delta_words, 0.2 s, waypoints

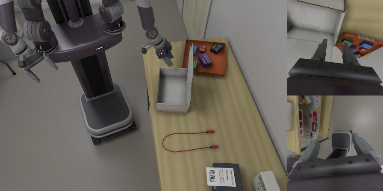R -502 858 726, 40 91 -15, -84 30 -45, 94. L 97 968 886, 45 89 -6, 11 1 99, 45. Base. Camera 1115, -4 83 56, 100 5 0

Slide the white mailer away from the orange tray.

R right 0 L down 58 away 6 tipaway 0 close 10 B500500500
